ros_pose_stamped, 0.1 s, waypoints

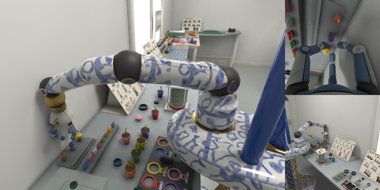R 627 247 89, 6 -7 -100, 100 1 6, 32, tips 0 -24 147, 20 11 146, -21 12 146. Base. Camera 60 607 602, 40 -78 -48, -89 -45 -2
pose: {position: {x: 0.6267, y: 0.2471, z: 0.0892}, orientation: {x: 0.704, y: 0.708, z: -0.005, w: 0.047}}
gripper: {position: 0.0317}
thumb: {thumb_x: 0.0000, thumb_y: -0.0242, thumb_z: 0.1468}
index: {index_x: 0.0205, index_y: 0.0115, index_z: 0.1462}
middle: {middle_x: -0.0208, middle_y: 0.0118, middle_z: 0.1464}
base: {forward: 0.0000, left: 0.0000, turn_left: 0.000}

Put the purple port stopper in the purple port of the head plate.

pose: {position: {x: 0.6188, y: 0.2512, z: 0.0687}, orientation: {x: 0.705, y: 0.707, z: -0.006, w: 0.049}}
gripper: {position: 0.0318}
thumb: {thumb_x: 0.0000, thumb_y: -0.0244, thumb_z: 0.1468}
index: {index_x: 0.0199, index_y: 0.0114, index_z: 0.1458}
middle: {middle_x: -0.0203, middle_y: 0.0117, middle_z: 0.1459}
base: {forward: -0.0002, left: 0.0007, turn_left: 0.000}
